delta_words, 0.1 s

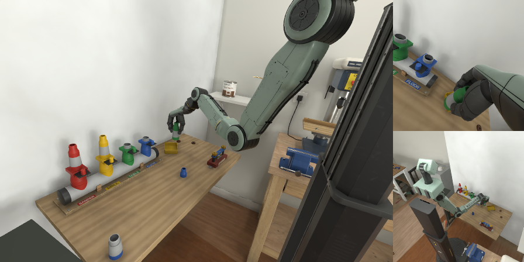R -75 421 989, 0 100 1, -81 0 58, 28, tips 19 33 148, 30 80 150, 7 80 149, -13 51 68. Base. Camera 610, 4 38 92, 99 -10 0

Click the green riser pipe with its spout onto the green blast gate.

R left 36 up 20 near 29 tipaway 0 close 15t503524492i498487496m500487495r500500500
